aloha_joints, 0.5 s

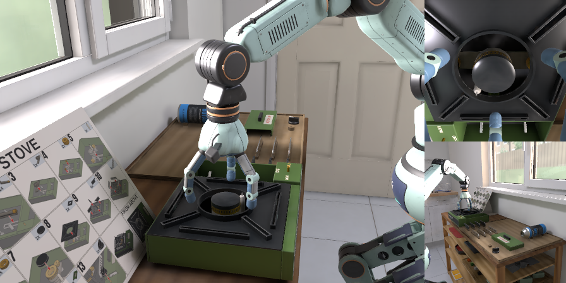R joints -43 40 66 -9 66 77, 443 415 108, 1 -1 -100, 86 -51 1, 117, tips 0 -66 147, 58 33 147, -57 34 147. Torso joints 167. Base. Camera 297 1123 497, 21 -91 -37, -98 -22 -3
[-0.749, 0.696, 1.148, -0.153, 1.160, 1.341, 0.82, 0.000, -0.066, 0.147, 0.058, 0.033, 0.147, -0.057, 0.034, 0.147, 0.167, 0.000, 0.000, 0.000]

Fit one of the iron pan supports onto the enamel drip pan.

[-0.714, 0.632, 1.241, -0.141, 1.132, 1.270, 0.65, 0.000, -0.055, 0.147, 0.046, 0.026, 0.147, -0.047, 0.027, 0.147, 0.167, 0.000, 0.000, 0.000]
